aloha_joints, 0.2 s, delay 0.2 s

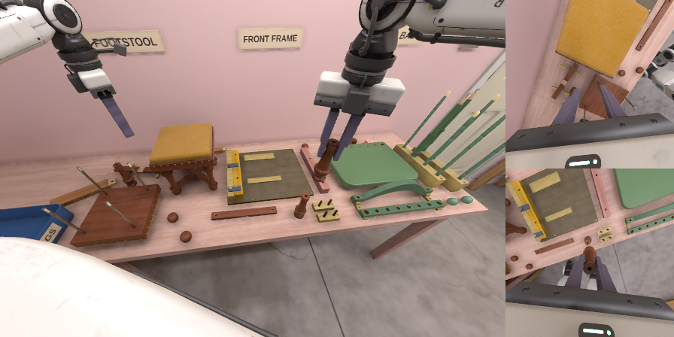R joints 118 12 -107 74 -61 88 -122, 501 -43 1048, 0 0 -100, -2 -100 0, 25. L joints 124 72 -113 75 97 -102 -27, 440 547 1026, 0 0 -100, -47 -88 0, 51. Torso joints 342. Base. Camera 146 27 1312, 66 23 -72, 33 -94 0
[2.163, 1.265, -1.976, 1.301, 1.694, -1.775, -0.478, 0.40, 2.057, 0.210, -1.861, 1.292, -1.066, 1.542, -2.121, 0.20, 0.342, 0.000, 0.000, 0.000]

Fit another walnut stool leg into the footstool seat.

[2.164, 1.268, -1.975, 1.307, 1.693, -1.773, -0.475, 0.40, 2.059, 0.209, -1.860, 1.294, -1.065, 1.543, -2.119, 0.00, 0.342, 0.019, -0.002, -0.227]
